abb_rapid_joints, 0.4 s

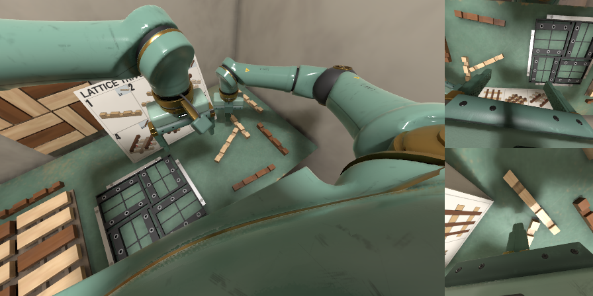R joints 70 41 -79 87 -140 100 39, 506 -241 70, -1 0 -100, -42 -91 0, 0. L joints 107 6 -95 105 -111 100 -112, 347 -45 251, 0 0 -100, 0 100 0, 110. Torso joints 369. Base. Camera 116 -29 569, 45 -22 -86, -43 -90 0
T_ROB_R: MoveAbsJ [69.6,40.7,-78.6,86.8,-140.0,100.5,39.1], vmax, fine, tool0;
T_ROB_R: g_MoveTo 0.0;
T_ROB_L: MoveAbsJ [107.3,5.6,-95.2,105.4,-110.5,100.0,-112.0], vmax, fine, tool0;
T_ROB_L: g_MoveTo 110.0;
Set_torso [368.6];
Set_base [0.0,0.0,0.0];

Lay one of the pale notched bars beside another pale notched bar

T_ROB_R: MoveAbsJ [72.7,41.9,-81.4,82.1,-135.6,97.7,17.9], vmax, fine, tool0;
T_ROB_R: g_MoveTo 41.8;
Set_base [0.0,0.1,0.0];
